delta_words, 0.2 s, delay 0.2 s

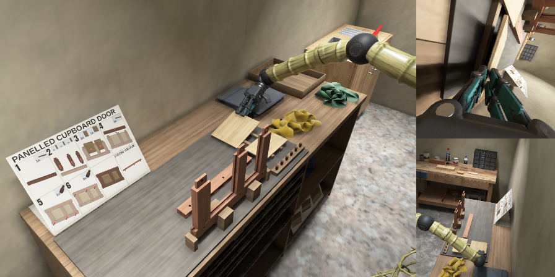R 166 843 1293, -57 51 -64, -33 -86 -38, 10. Base. Camera 918, 0 61 79, 100 0 0

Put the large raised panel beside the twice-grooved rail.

R left 7 up 58 near 7 tipnear 7 tipleft 6 close 10 B500500500
